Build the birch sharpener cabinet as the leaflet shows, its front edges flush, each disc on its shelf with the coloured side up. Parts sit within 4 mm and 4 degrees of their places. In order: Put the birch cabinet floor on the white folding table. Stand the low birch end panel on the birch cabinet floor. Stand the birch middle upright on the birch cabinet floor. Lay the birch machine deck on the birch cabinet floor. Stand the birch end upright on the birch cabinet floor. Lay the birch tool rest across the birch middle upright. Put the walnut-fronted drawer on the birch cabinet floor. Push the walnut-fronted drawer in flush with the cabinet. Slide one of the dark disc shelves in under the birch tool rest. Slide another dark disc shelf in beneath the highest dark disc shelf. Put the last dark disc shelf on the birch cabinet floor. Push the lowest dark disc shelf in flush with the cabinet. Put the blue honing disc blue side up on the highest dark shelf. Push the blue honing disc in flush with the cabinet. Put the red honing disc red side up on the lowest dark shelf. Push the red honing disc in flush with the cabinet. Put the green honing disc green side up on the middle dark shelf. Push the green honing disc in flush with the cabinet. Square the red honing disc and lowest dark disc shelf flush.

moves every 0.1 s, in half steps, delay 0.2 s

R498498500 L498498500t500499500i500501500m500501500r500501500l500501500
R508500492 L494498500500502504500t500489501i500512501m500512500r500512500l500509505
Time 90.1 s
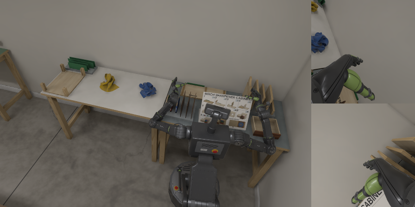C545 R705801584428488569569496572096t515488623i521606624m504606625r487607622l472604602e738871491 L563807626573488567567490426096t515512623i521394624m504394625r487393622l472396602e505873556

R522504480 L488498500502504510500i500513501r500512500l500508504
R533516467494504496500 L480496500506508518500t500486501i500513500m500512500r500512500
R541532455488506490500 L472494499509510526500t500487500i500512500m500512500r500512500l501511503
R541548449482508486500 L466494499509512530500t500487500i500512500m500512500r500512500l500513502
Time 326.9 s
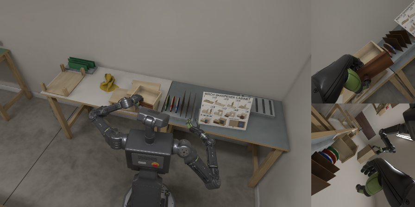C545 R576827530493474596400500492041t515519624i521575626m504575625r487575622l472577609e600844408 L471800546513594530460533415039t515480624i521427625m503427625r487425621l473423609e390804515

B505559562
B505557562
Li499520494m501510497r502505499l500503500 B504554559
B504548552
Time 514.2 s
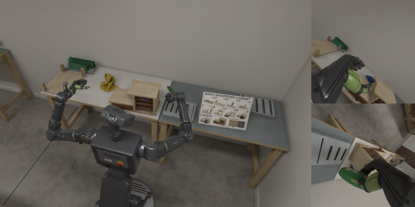C545 R541804576512534593429568484007t515533624i524555625m506555625r490543556l478542551e562814478 L373766563585526546548500412060t515490624i521415626m504416626r487415622l472413609e322818483

hold
B499502497
B498509490
B495519480
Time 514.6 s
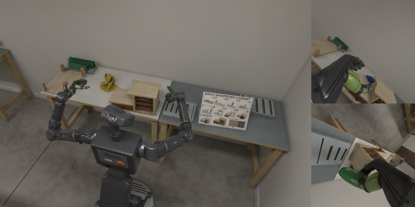C545 R541804576512534593428568484007t515533624i524555625m506555625r490543556l478542551e562814479 L373766564585526546548500412060t515490624i521415626m504416626r487415622l472413609e322818483

B493530469
B491539459
B490546451
B489551446
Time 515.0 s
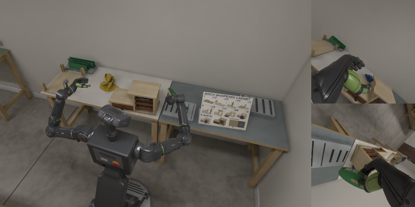C545 R542805569518534592427568490007t516533624i524555625m506555625r490543556l478542551e556814472 L374766569588526540541500409060t515490624i521415626m504416626r487415622l472413609e317818491

B488555442
B488557439
R500498498 B488558438
B489556440
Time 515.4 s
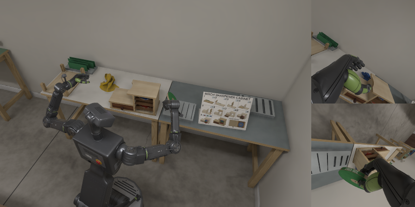C545 R538804553534534588427568502007t516533624i524555625m506555625r490543556l478542551e537814456 L372766581594526524525500403060t515490624i521415626m504416626r487415622l472413609e304818513

Rt501520493m499490495 B489552445
B490546451
B491540457
B493532466
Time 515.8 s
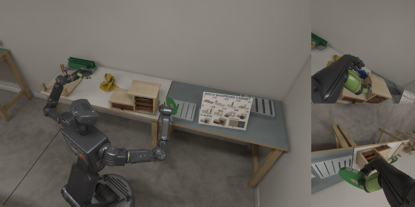C545 R531804538549534580428568515007t515533624i524555625m505555625r490543556l478542551e514814441 L373766595596526507507500400060t515490624i521415626m504416626r487415622l472413609e295818540

B495522476
B497512487
hold
hold
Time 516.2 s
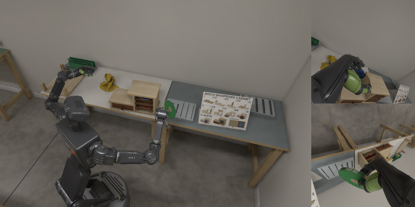C545 R528804530556534575430568522007t515533624i524555625m505555625r490543556l478542551e499814435 L376766602597526498498500400060t515490624i521415626m504416626r487415622l472413609e292817557

hold
hold
hold
hold
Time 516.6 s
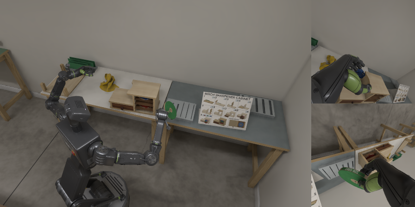C545 R529805529556534575430568522007t515533624i524555625m505555625r490543556l478542551e498814434 L377766601596526498498500400060t515490624i521415626m504416626r487415622l472413609e292817558

hold
hold
hold
R486504502500496494500
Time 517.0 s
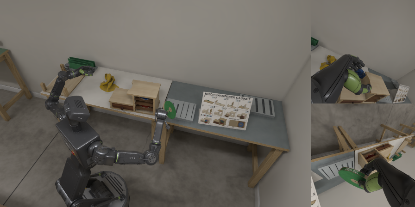C545 R528804530556534575430568522007t515533624i524555625m505555625r490543556l478542551e498814434 L376766602597526498498500400060t515490624i521415626m504416626r487415622l472413609e292818558

R468514511498490486500
R450526519498484480500
R436536523498480476500
R429544527495478472500
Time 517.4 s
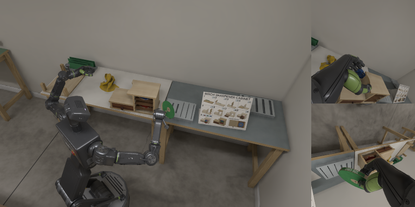C545 R523807531555531578434573518007t515533624i524555625m505555625r490543556l478542551e498815434 L376766602597526498498500400060t515490624i521415626m504416626r487415622l472413609e292818558

R427546529495476470500
R427548529497476470500
R429550529497478472500
R427552529495476472500
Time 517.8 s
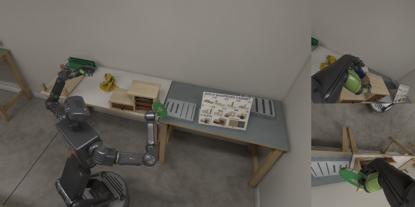C545 R508817539546523586449586505007t515533624i524555625m505555625r490543556l478542551e496821435 L376766602597526498498500400060t515490624i521415626m504416626r487415622l472413609e292818558

R427552529495476472500
R427552531497478472500
R429552531497478472500
R433552531497478472500
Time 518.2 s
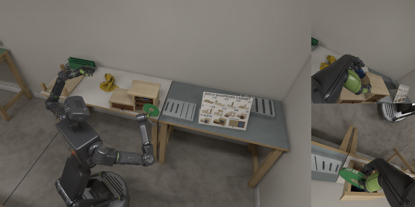C545 R491829546535517592469595494007t515533624i524555625m505555625r490543556l478542551e493827438 L376766602597526498498500400060t515490624i521415626m504416626r487415622l472413609e292818558

R439548531497478474500
R453538527498482480500
R468524519498488486500
R484512508500494492500
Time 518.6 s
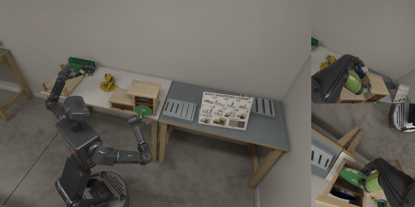C545 R476840554522513597490599489007t515533624i524555625m505555625r490543556l478542551e488832444 L376766602597526498498500400060t515490624i521415626m504416626r487415622l472413609e292818558

hold
hold
hold
hold
